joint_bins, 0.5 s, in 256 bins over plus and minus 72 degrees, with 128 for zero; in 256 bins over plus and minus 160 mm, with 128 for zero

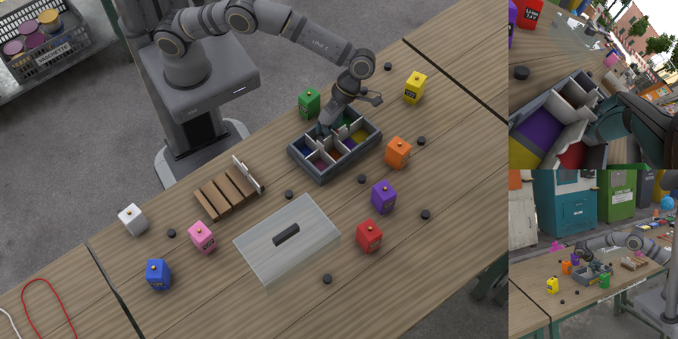R joints -43 52 -4 60 -28 90 128, 487 237 47, 0 -1 -100, 12 -99 1, 0, tips 13 32 105, 21 44 106, 5 45 106. Torso joints 521. Base. Camera 1204 -217 1285, -50 16 -85, 46 88 -10

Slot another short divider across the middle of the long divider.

128 128 128 128 128 128 128 0 126 121 130 129 132 129 128 131 129 128 128 128 128
